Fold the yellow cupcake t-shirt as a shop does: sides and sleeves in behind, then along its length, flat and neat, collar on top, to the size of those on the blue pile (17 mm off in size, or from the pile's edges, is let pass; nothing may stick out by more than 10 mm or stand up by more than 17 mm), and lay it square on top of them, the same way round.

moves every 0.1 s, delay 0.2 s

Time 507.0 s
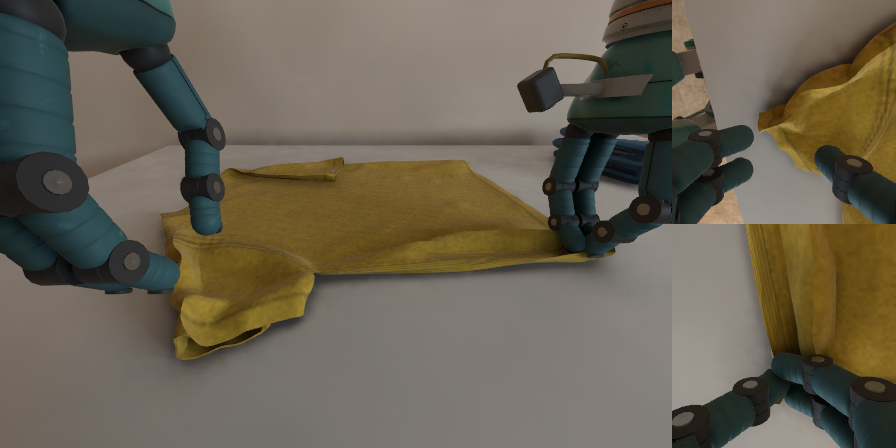C529 R555531299501599486500514599000t500495644i512501644m488507647e621461274 L478519280514599494511505599038t500528646i512473647m488473647e399438288 E500529

L503499500501484504500e513491504
L503499500501485504500
L503499500501486504500
L503500500500487503500
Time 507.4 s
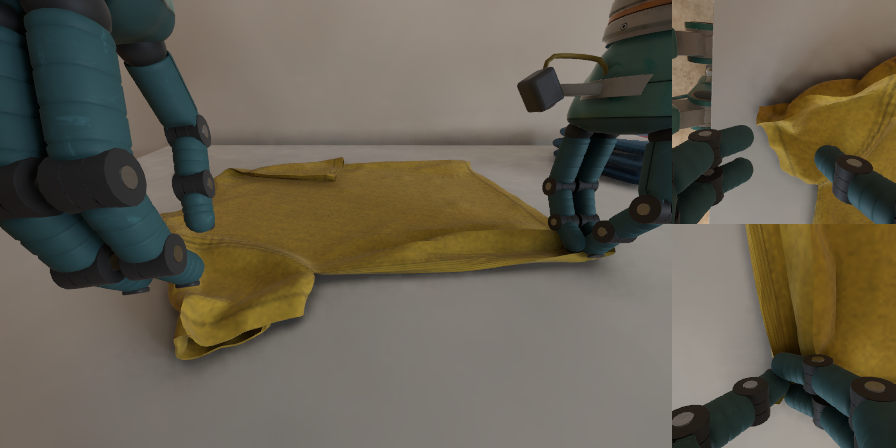C529 R555531299501599486500514599000t500495644i512501644m488507647e621461274 L479519280509600497486504599038t500528646i512473647m488473647e404435290 E500529

L503500500500487503500
L503500500500488503500
L503500500500490503500
L502500500501491503500
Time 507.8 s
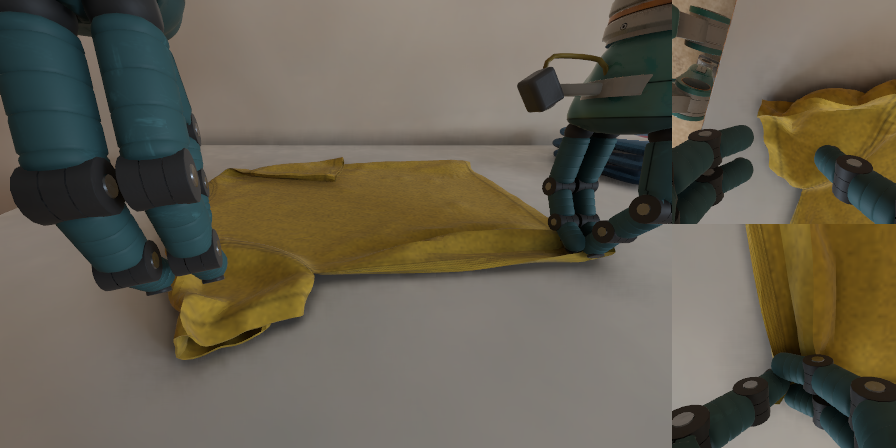C529 R555531299501599486500514599000t500495644i512501644m488507647e621461274 L480519280504600499466502594038t500528646i512473647m488473647e409433291 E500529

L502500500501492502500
L502500500500495501500
hold
hold
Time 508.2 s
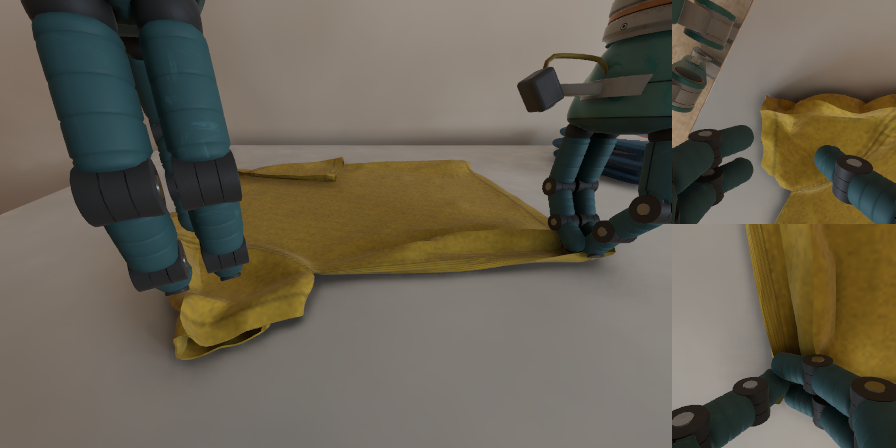C529 R555531299501599486500514599000t500495644i512501644m488507647e621461274 L481519280500600500453500588038t500528646i512473647m488473647e413432293 E500529

hold
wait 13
L500502497t500499500m500501500
L501505494500501500500i500501500
L502508493500502500500
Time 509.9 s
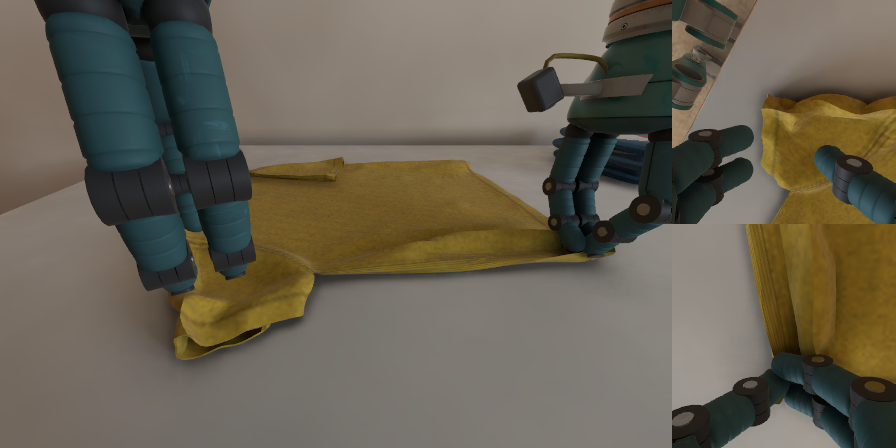C529 R555531299501599486500514599000t500495644i512501644m488507647e621461274 L481519280500600500452500588038t500528646i512473647m488473647e414432293 E500529

L502509493500502500500
L501510494500502500500
L501511495500502500500e505504504
L501512497500502499500e505504503
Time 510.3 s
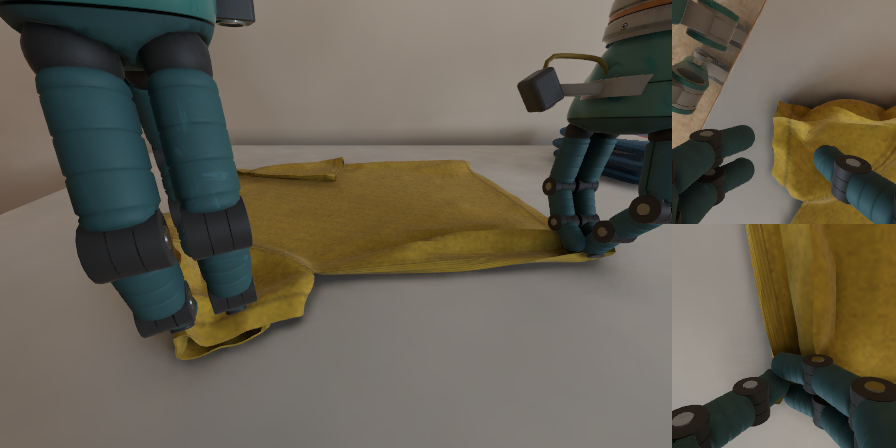C529 R555531299501599486500514599000t500495644i512501644m488507647e621461274 L482522277500600500454500589036t500527646i512474647m488474647e416434294 E500529

L500512498e503507503
L500511500500501500500
L500511500
L500510500
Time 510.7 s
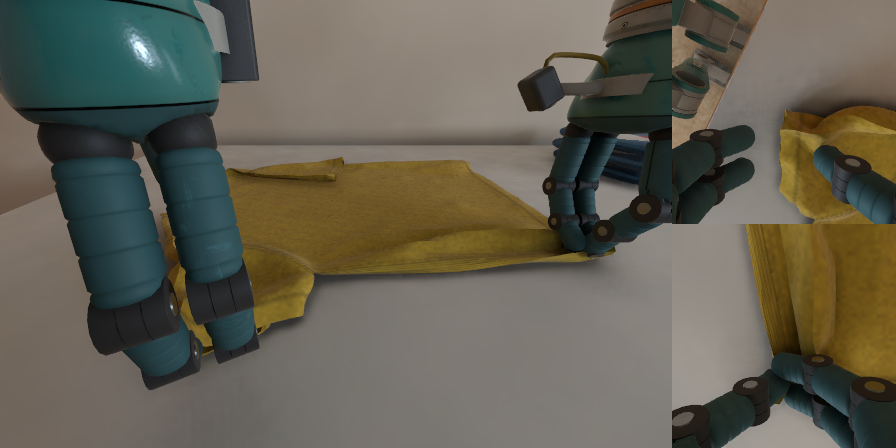C529 R555531299501599487500513599000t500495644i512501644m488507647e621461274 L482527276501600500456500590036t500527646i512474647m488474647e418436296 E500529

L500508500
L500504500
hold
hold
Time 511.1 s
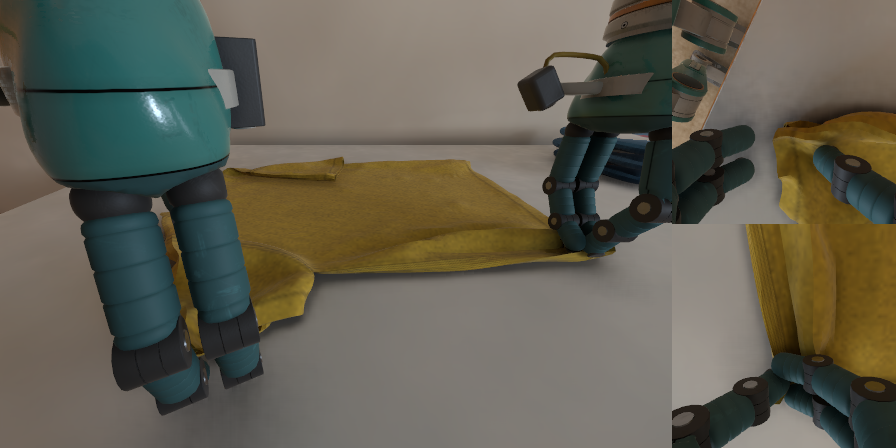C529 R555531299501599486500514599000t500495644i512501644m488507647e621461274 L482531276500600500456500590036t500527646i512474647m488474647e419439297 E500529

L500500500
L500501500
L500502500
L500502500
L500502500
L500502500
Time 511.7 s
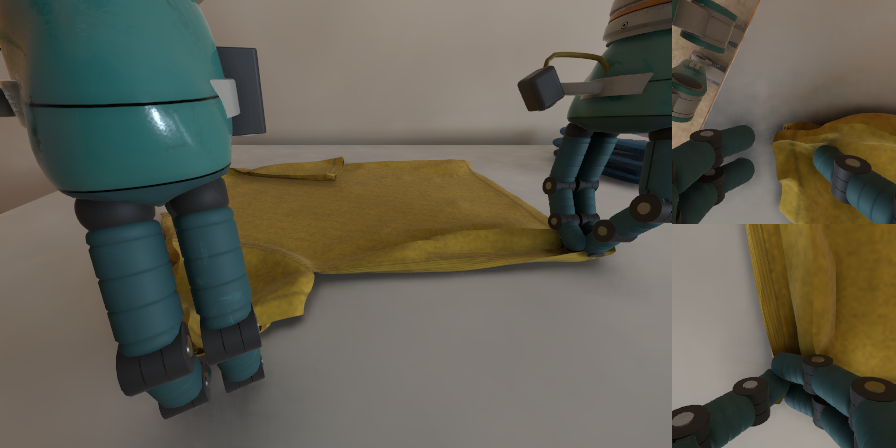C529 R555531299501599486500514599000t500495644i512501644m488507647e621461274 L482532276500600500456500590036t500527646i512474647m488474647e419440298 E500529

L500502500
L500502500
L500502500
L500502500
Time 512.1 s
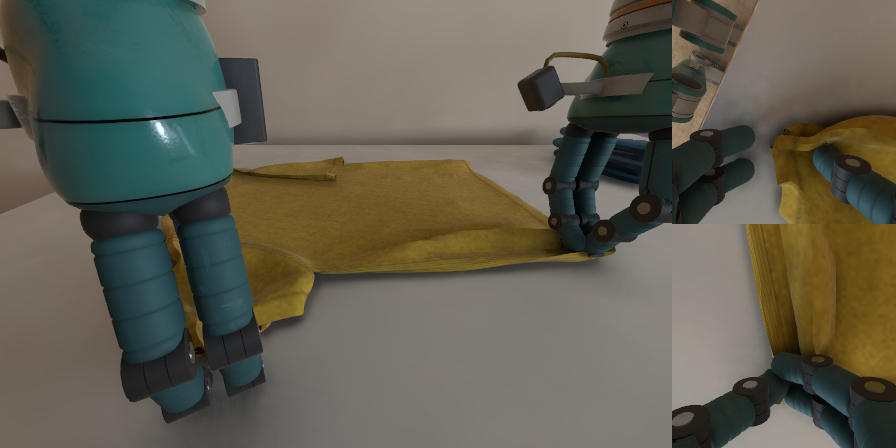C529 R555531299501599486500514599000t500495644i512501644m488507647e621461274 L482533276500600500456500590036t500527646i512474647m488474647e419441298 E500529

L500502500
hold
L500502500
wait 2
Lt500499500m500501500
L499502501t500496499i500504499m500504499
L499502502t500492498i500507498m500507498
L499502502t500488497i500510498m500510498
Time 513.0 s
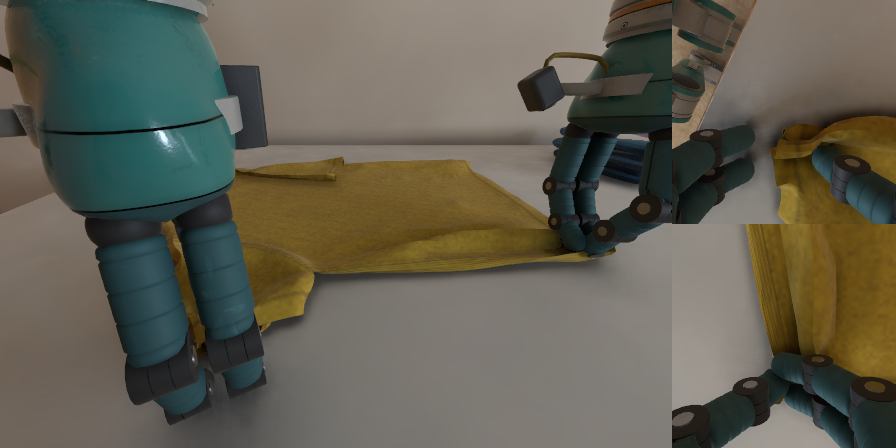C529 R555531299501599486500514599000t500495644i512501644m488507647e621461275 L482533276500600500456500590036t500526645i512474647m488474647e419441298 E500529

L499501501t500492498i500506499m500507499
L499501501t500503502i500498501m500498501
L499501502t500501503i500501502m500501502
L499501502m500502502
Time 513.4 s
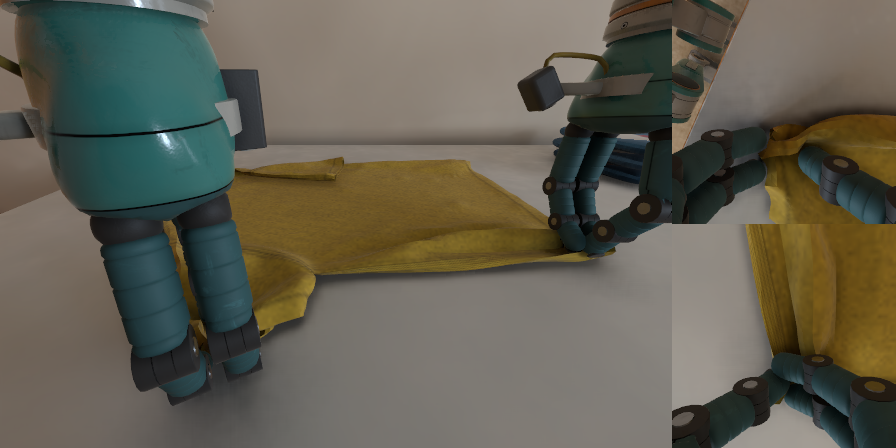C529 R555531299501599486500514599000t500495644i512501644m488507647e621461274 L482533277500600500456500590017t500516643i512482645m488482645e419441298 E500529

L499502502t500499502i500509501m500503501
L498503503t500498501i500505500m500505500
L498503503t500497501i500505500m500506500
Lt500497501i500506500m500506500
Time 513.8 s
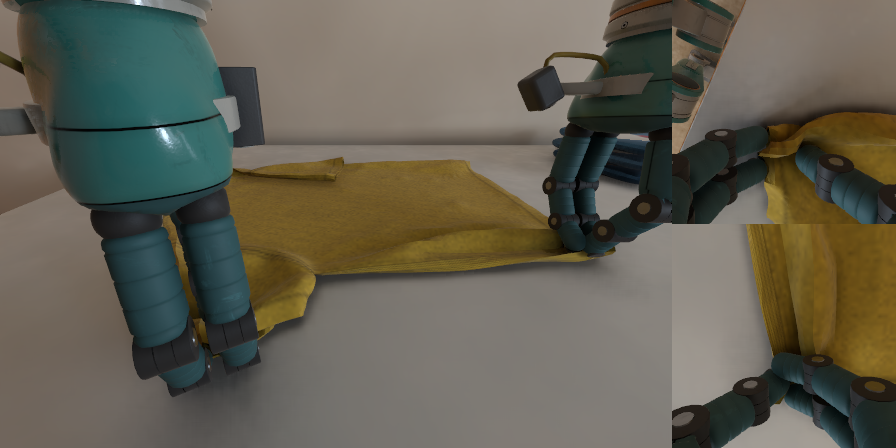C529 R555531299501599487500513599000t500495644i512501644m488507647e621461275 L482533277500600500457500590016t500516645i512483647m488482647e418441298 E500529

L499502502t500497501m500506500
Lt500497501i500506500m500506500
Lt500496501i500506500m500506500
Lt500496501i500506500m500506500
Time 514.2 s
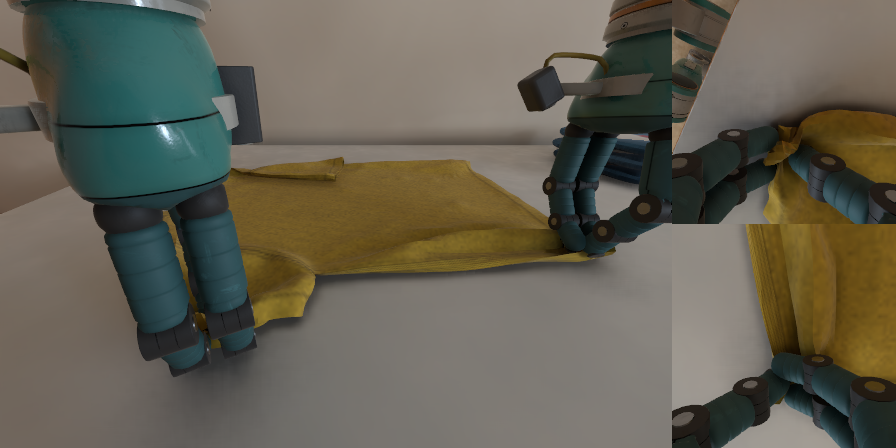C529 R555531299501599486500514599000t500495644i512501644m488507647e621461275 L481533278500600500456500590005t500511645i512490647m488489647e417441297 E500529

L500502499t500501500i500506499m500506499
Li500507499m500507499
Lt500495498i500505498m500504498
Lt500489496i500508496m500506497
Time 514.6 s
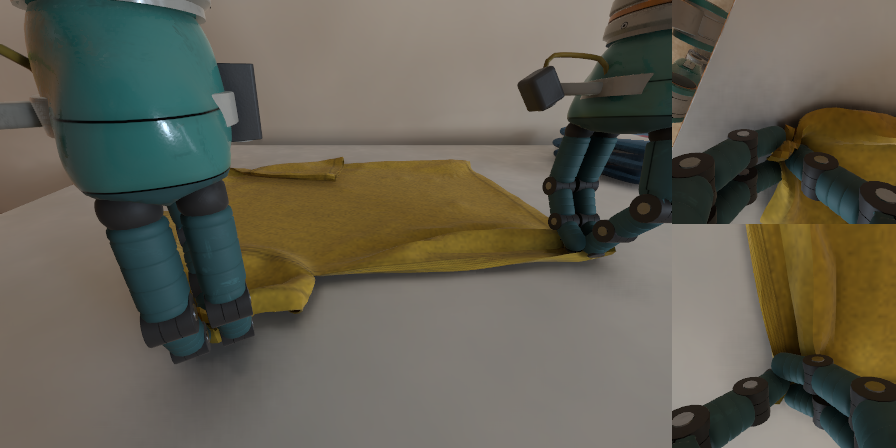C529 R555531299501599486500514599000t500495644i512501644m488507647e621461275 L481533278500600500456500590000t500510646i512494648m488495647e417441297 E500529

Lt500484494i500510494m500509495
L500501500i500511494
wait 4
R500498501 L500496501500501500500
R500496502 L499491503500502500500
R500495502 L499487505500502500500
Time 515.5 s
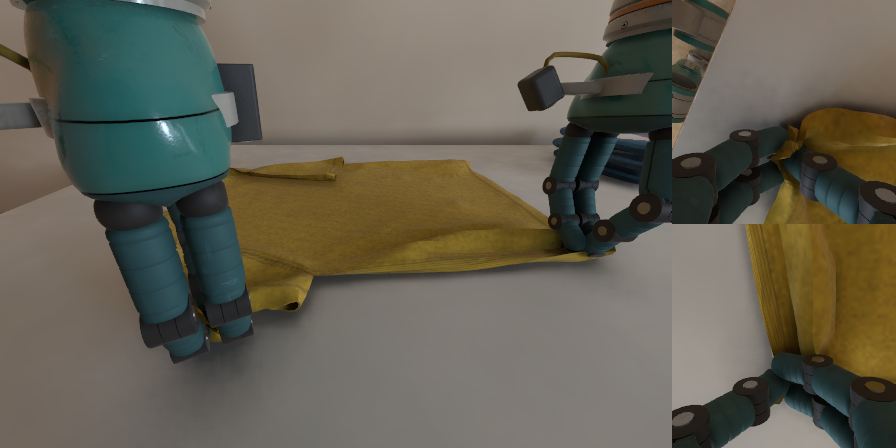C529 R555531299501599486500514599000t500495644i512501644m488507647e621461274 L481533278500600500457500590000t500508645i512495647m488496647e417441297 E500529

R500495502 L500485506500503500500
R499495503 L500485507500504500500
R499495503 L499486508500503500500
R499495504 L499485509500503500500
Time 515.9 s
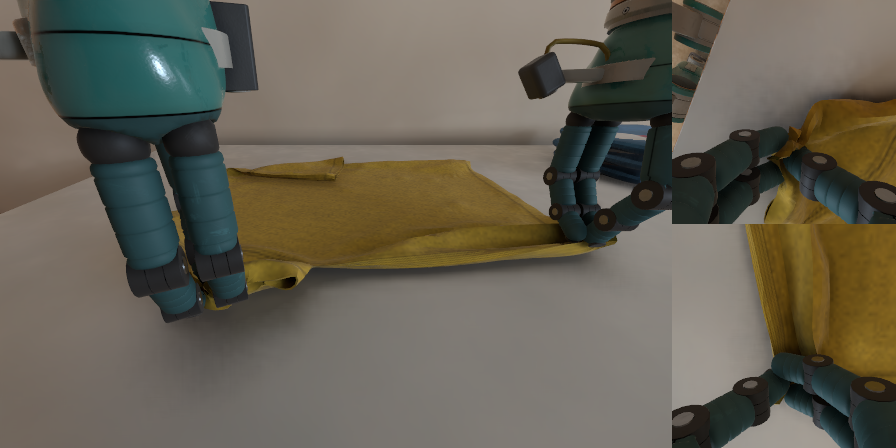C529 R555529300501599487501513599000t500495644i512501644m488507647e621460275 L481527281500600500460500592000t500507645i512495647m488495647e415438296 E500529

R500495504 L499485510500504500500
R500495505499500501500 L499486513499506500500
R500495505 L499485515498507500500
R499495506 L499485518497508500500e494494495
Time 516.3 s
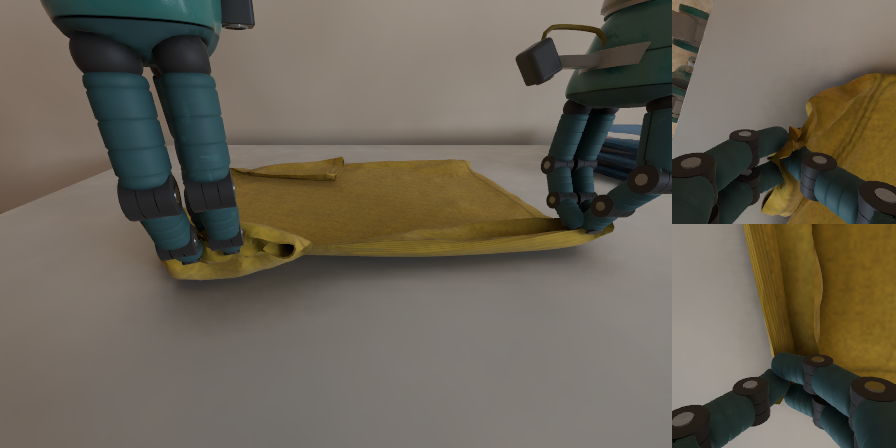C529 R554527302500599486500514599000t500495644i512501644m488507647e620459275 L480521285500600500466500594000t500507645i512495647m488495647e412435293 E500529

R499495507 L499487520497509500500e495494496
R499496508499499500500 L499490520497509499500e496500498
R500496509 L499492520497508499500
R500497509499500500500 L498495520497508500500
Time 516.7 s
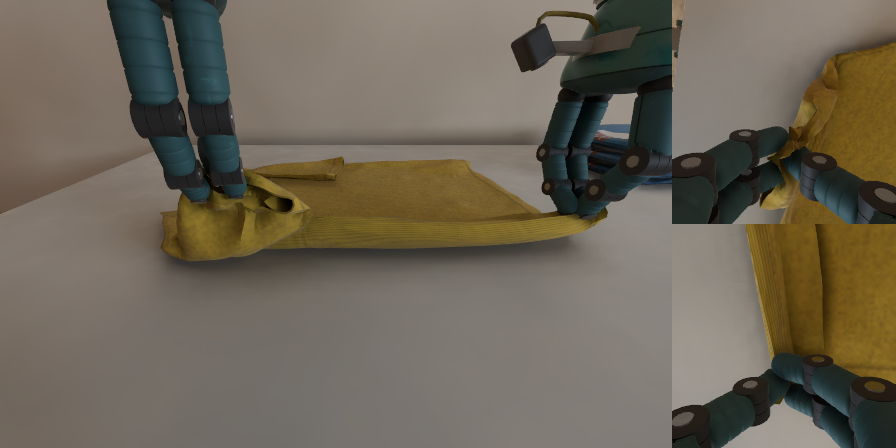C529 R554524305500599485500515599000t500495644i512501644m488507647e619459276 L480515293501600496478504597000t500507645i512495647m488495647e409433291 E500529

R500498509498500500500 L499496520497509500500
R499499509498500500500 L499497519496509500500
R499499510498500500500 L499497519496508500500
R500499510498500500500 L499498518496508499500
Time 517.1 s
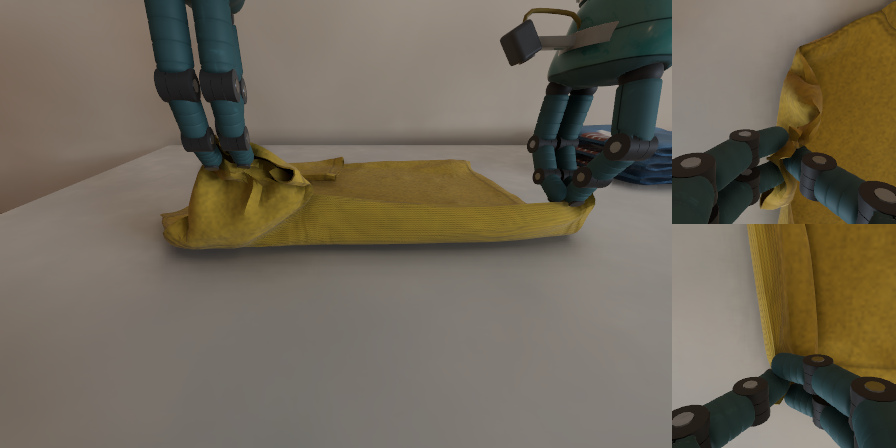C529 R554523309500599483500517599000t500495644i512501644m488507647e618459278 L479512302500600491491509599000t500507645i512495647m488495647e409434292 E500529

R500500510497500500500 L500499518496509499500
R500501509497500500500 L499502518495509500500
R500502509497500500500 L499503518495508501500
R499503509498500500500 L500505517495508501500
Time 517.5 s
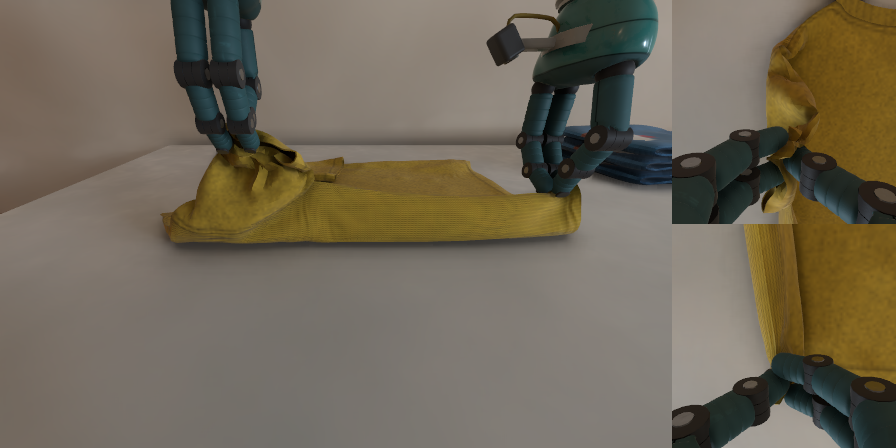C529 R554523313500598479500521598000t500495644i512501644m488507647e615460281 L479511310500599484504516599000t500507645i512495647m488495647e410437294 E500529

R499503509498500500500 L500507516495507501500
R500504509497500500500 L499508516495507501500
R500504508497500500500 L499509515496507501500
R500505507498500500500 L500510514496507501500
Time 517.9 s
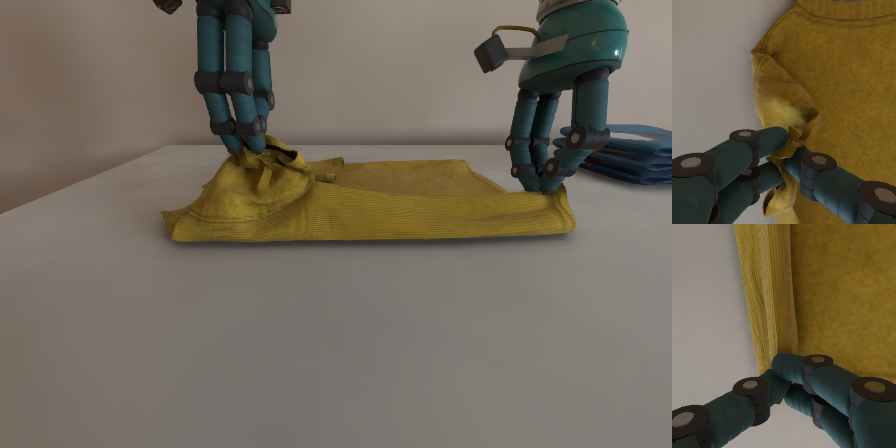C529 R553524317500597475500525597000t500495644i512501644m488507647e612462283 L479514317496597476515524596000t500507645i512495647m488496647e415442297 E500529

R500505506498500499500 L500509514496507501500
R500505506498500499500 L500510513496506501500
R499505506498500500500 L500511513496506501500
R500505505498500500500 L499511512496505502500
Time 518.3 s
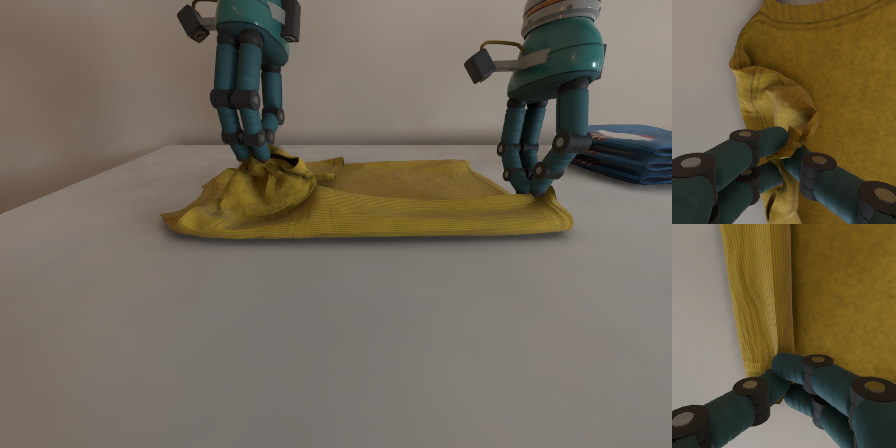C529 R554526320500596471500529596000t500495644i512501644m488507647e609463286 L478518323492595470524531592000t500507645i512495647m488496647e421447300 E500529

R500505504498500500500 L499512510496505502500
R499505504498500500500 L500512510496505501500
R500504504498500500500 L500511509496504501500
R500504504498500500500 L500511508497504501500
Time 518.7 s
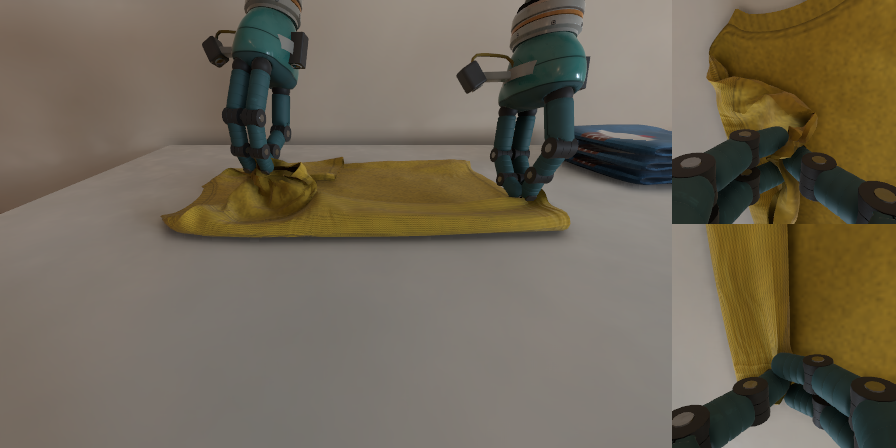C529 R553528322500595468500532595000t500495644i512501644m488507647e607465288 L478523328487593465531538587000t500507645i512495647m488496647e428452302 E500529

R500504503 L500510507498504501500
L500506505499502501500
hold
hold
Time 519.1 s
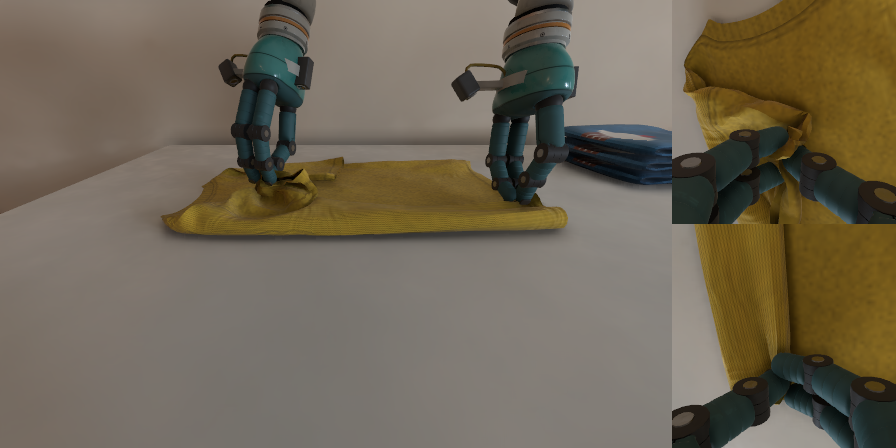C529 R553530323500594466500534594000t500495644i512501644m488507647e605467289 L478528331484591461535542584000t500507645i512495647m488496647e435457304 E500529

hold
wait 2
R500500502499500500500 L500501501499500500500
R500501503 L500501501498501500500
R499501504499500500500 L500502502
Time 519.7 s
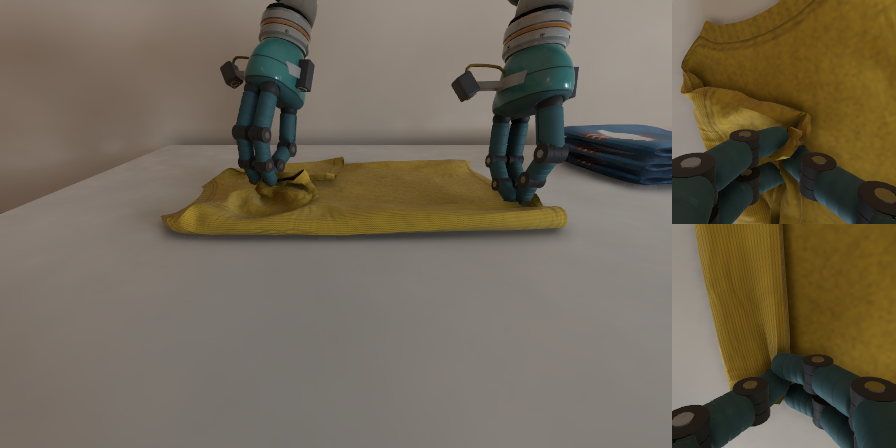C529 R553530323500594466500534594000t500495644i512501644m488507647e605467289 L478528331483591461535542584000t500507645i512495647m488496647e435457304 E500529

R499501504499500500500 L499503503498501501500
R499501504498500501500 L499503503498502501500
R500501504 L499503502498502501500
R501501504499500500500 L499502502
